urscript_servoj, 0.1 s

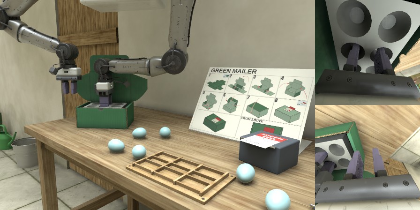R joints -7 66 -91 134 -9 -69 -94, -5 -272 160, 0 0 -100, 14 -99 0, 24. L joints -13 -1 -91 89 -13 -91 9, -62 -128 96, 0 0 -100, 99 14 0, 34. Torso joints 602. Base. Camera 938 347 291, -96 -22 -18, -22 97 0
servoj([-0.1218, 1.1502, -1.5896, 2.3449, -0.1512, -1.1980, -1.6463]) # right
rq_move(191) # right
servoj([-0.2333, -0.0158, -1.5957, 1.5578, -0.2314, -1.5825, 0.1609]) # left
rq_move(163) # left
set_torso([0.602])
set_base([0.000, 0.000, 0.0000])

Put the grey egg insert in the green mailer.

servoj([-0.2270, -0.0239, -1.5855, 1.4645, -0.2256, -1.4953, 0.1700]) # left
rq_move(173) # left
